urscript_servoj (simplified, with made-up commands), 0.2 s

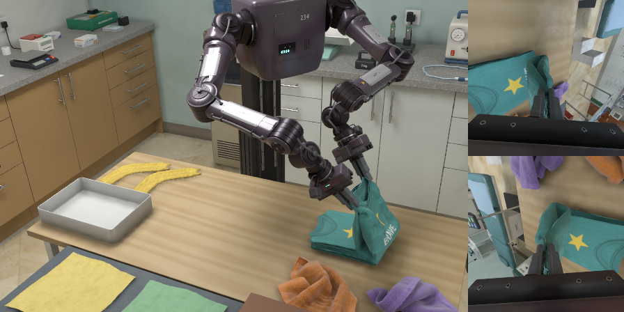R joints 55 39 -60 71 -55 0 -31, 635 -135 185, 31 57 -76, -56 -53 -63, 7. L joints 64 10 -85 85 -74 -66 86, 550 -16 187, 65 10 -76, 69 36 63, 5. Torso joints 881. Base. Camera 1549 -925 985, -79 38 -47, 46 89 -5
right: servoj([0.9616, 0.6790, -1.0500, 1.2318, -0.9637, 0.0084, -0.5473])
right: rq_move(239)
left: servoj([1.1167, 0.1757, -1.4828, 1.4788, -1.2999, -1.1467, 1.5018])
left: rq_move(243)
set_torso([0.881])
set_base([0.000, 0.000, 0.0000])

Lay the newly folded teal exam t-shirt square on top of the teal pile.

right: servoj([0.8748, 0.7444, -1.0310, 1.3012, -0.8781, 0.0396, -0.5910])
right: rq_move(243)
left: servoj([1.0808, 0.1286, -1.5281, 1.4585, -1.2911, -1.2378, 1.5329])
left: rq_move(245)
